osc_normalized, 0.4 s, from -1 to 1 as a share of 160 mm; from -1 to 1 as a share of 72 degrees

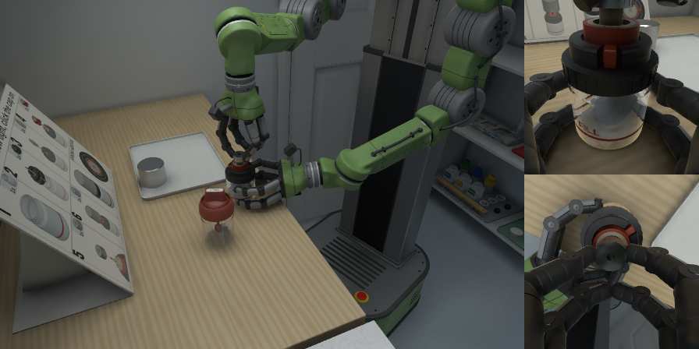R 497 -41 116, 0 1 -100, 22 -98 -1, 21, tips 18 -18 146, 18 18 146, -18 6 141, -18 -6 141. L 511 -37 30, 75 -64 -14, -65 -76 0, 57, tips 18 35 145, 18 -39 147, -18 -39 147, -18 35 145. Base. Camera 962 533 571, -55 -61 -58, -74 68 -1

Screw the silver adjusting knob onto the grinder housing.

[0.001, 0.059, -0.003, 0.000, 0.003, -0.457, 0.92, 0.000, 0.058, -0.038, 0.000, -0.075, -0.058, 0.000, -0.055, -0.042, 0.000, 0.055, -0.042, 0.000, 0.000, 0.000, 0.000, 0.000, 0.000, 0.33, 0.000, 0.000, 0.000, 0.000, 0.000, 0.000, 0.000, 0.000, 0.000, 0.000, 0.000, 0.000, 0.000, 0.000, 0.000]
